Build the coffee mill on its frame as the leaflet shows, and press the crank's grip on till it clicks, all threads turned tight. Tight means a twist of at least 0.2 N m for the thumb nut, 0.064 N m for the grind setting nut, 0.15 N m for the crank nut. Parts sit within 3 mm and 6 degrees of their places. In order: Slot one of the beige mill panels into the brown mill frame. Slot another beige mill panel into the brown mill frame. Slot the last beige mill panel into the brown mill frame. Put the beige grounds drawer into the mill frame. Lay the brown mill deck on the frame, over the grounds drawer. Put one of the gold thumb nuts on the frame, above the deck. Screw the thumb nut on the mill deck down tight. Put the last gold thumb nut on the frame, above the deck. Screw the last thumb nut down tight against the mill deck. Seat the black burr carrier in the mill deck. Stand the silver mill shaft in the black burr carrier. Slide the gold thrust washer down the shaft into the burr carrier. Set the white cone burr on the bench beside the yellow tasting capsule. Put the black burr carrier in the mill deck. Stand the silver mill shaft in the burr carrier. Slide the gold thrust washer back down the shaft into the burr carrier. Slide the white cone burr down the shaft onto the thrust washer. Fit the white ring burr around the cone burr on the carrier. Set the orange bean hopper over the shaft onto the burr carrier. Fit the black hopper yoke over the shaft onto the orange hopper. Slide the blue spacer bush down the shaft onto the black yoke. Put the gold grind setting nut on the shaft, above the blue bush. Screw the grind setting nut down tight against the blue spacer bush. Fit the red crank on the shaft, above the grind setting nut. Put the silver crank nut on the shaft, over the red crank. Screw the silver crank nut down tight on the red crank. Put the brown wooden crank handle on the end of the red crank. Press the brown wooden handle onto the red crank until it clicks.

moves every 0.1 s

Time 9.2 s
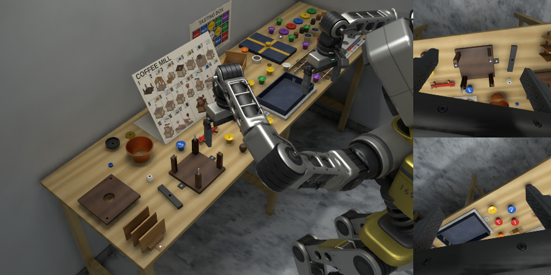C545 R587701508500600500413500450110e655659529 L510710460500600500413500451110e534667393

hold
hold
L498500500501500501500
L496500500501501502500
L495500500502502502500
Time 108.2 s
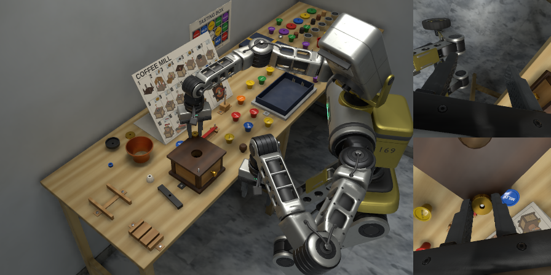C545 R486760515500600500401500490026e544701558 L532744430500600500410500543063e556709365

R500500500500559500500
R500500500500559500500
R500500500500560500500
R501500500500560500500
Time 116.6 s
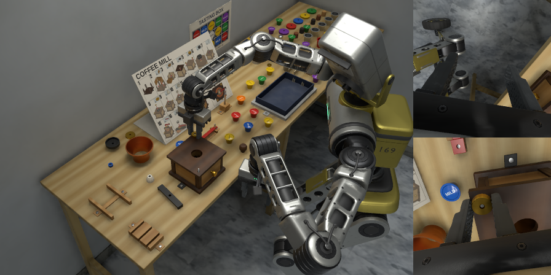C545 R486760515500600500580500440026e544694556 L532744430500600500410500543063e556709365

R500500500500502500500
hold
hold
R500500500500500500510
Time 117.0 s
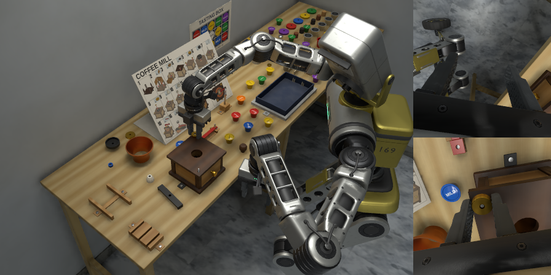C545 R486760515500600500580500440026e544694556 L532744430500600500410500543063e556709365

R500500500500500500508
hold
hold
R500500500500495500500
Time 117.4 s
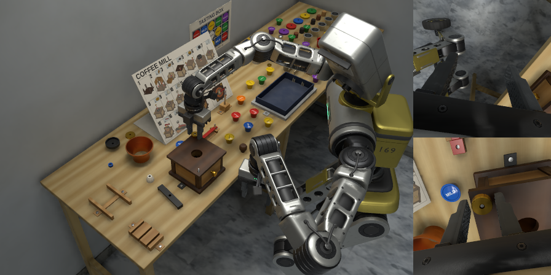C545 R486760515500600500580500440034e544694556 L532744430500600500410500543063e556709365

R500500500500475500500
R500500500500453500500
R500500500500443500500
R500500500500441500500
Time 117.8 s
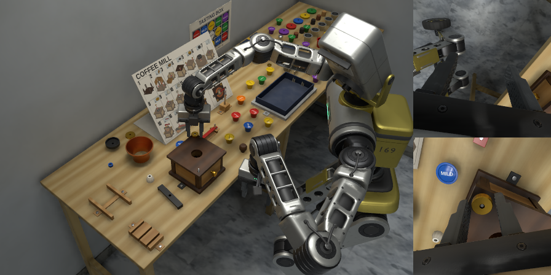C545 R486760515500600500600500505034e544695557 L532744430500600500410500543063e556709365

R500500500500441500500
R500500500500441500500
R500500500500440500500
R500500500500440500500
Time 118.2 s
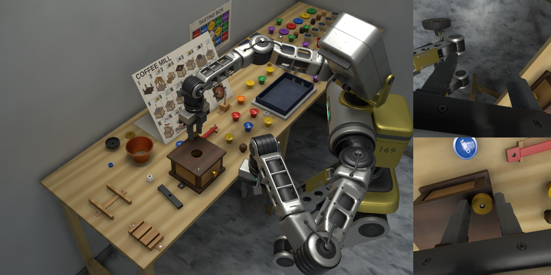C545 R486760515500600500558500581034e544697557 L532744430500600500410500543063e556709365

R500500500500441500500
R500500500500441500500
R500500500500440500500
R500501500500440500500
